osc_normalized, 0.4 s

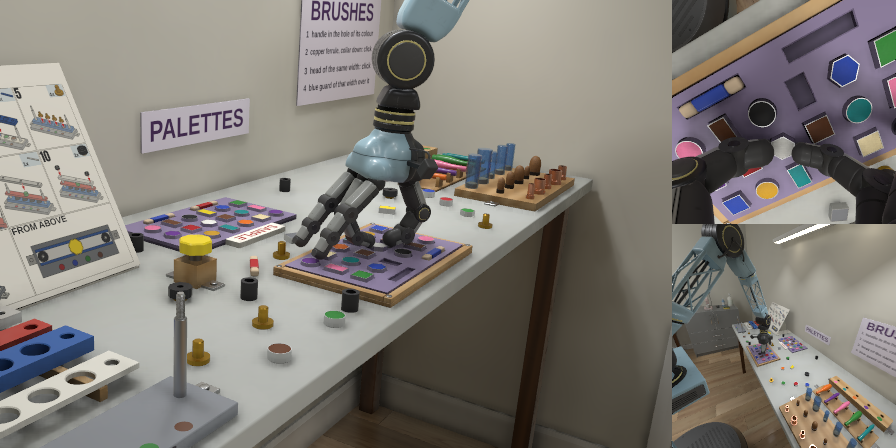R 632 77 17, 4 4 -100, 75 65 6, 16, tips 0 -22 158, 30 116 164, 0 18 160, -30 116 164. Camera 489 1177 375, 18 -94 -29, -98 -21 6

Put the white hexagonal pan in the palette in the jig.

[0.001, -0.007, 0.055, 0.000, 0.000, 0.000, 0.73, 0.000, -0.010, 0.006, 0.000, 0.013, -0.009, 0.000, 0.019, 0.003, 0.000, 0.010, -0.004]
